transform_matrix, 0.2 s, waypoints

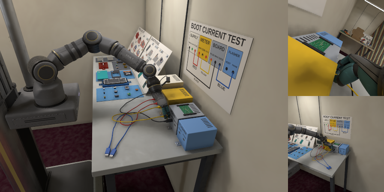R 587 -201 50, 29 -10 -95, -12 -99 7, 8, tips 11 31 104, 19 50 106, 3 51 105. Base. Camera 307 -847 541, 22 84 -49, 97 -24 2
matrix: 0.948 -0.125 0.293 0.587 -0.098 -0.990 -0.104 -0.201 0.303 0.070 -0.950 0.050; gripper: 0.008; thumb: 0.011 0.031 0.104; index: 0.019 0.050 0.106; middle: 0.003 0.051 0.105
base: 0.000 0.000 0.000

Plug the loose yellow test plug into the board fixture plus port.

matrix: 0.948 -0.126 0.292 0.588 -0.099 -0.990 -0.104 -0.200 0.302 0.069 -0.951 0.050; gripper: 0.009; thumb: 0.012 0.030 0.104; index: 0.018 0.051 0.106; middle: 0.003 0.052 0.105
